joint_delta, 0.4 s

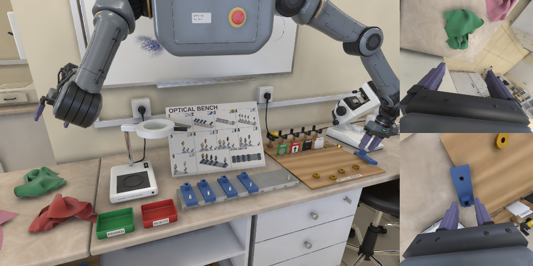R joints 7 72 -96 34 14 49 109, 115 -758 60, 16 22 -96, 11 97 24, 38. L joints -41 17 33 129 14 -88 0, 191 591 256, 0 57 -82, -48 72 50, 94. Torso joints 577. Base. Camera -766 142 562, 91 -13 -39, -14 -99 -2

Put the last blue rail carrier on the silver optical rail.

R490428494393530528536500 L499500499499500501501500 B500500500
